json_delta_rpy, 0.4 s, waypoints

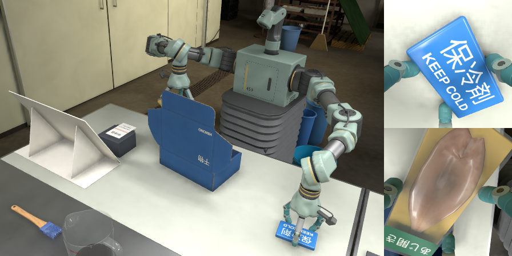R 455 -191 191, -1 -1 -100, -88 47 0, 92, tips 0 -65 146, 40 25 147, -41 25 147. L 612 442 16, 0 0 -100, 98 20 0, 79, tips 0 56 146, 37 -25 146, -34 -24 146. Base. Camera 1439 616 803, -70 -52 -49, -61 79 4

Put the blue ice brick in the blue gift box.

{"right": {"position": {"x": 37.3, "y": 116.1, "z": -31.9}, "rotation": {"roll": 0.4, "pitch": -0.4, "yaw": 17.3}, "grip": 0.54, "thumb": {"thumb_x": 0.0, "thumb_y": 14.7, "thumb_z": 0.9}, "index": {"index_x": -2.6, "index_y": -10.8, "index_z": -1.0}, "middle": {"middle_x": 0.7, "middle_y": -10.3, "middle_z": -1.0}}, "left": {"position": {"x": -0.2, "y": 0.4, "z": 20.7}, "grip": 0.45, "thumb": {"thumb_x": 0.0, "thumb_y": -14.0, "thumb_z": 0.0}, "index": {"index_x": -4.0, "index_y": 10.0, "index_z": -1.0}, "middle": {"middle_x": 4.9, "middle_y": 11.0, "middle_z": -0.9}}, "base": {"forward": 0.0, "left": -0.2, "turn_left": 0.0}}
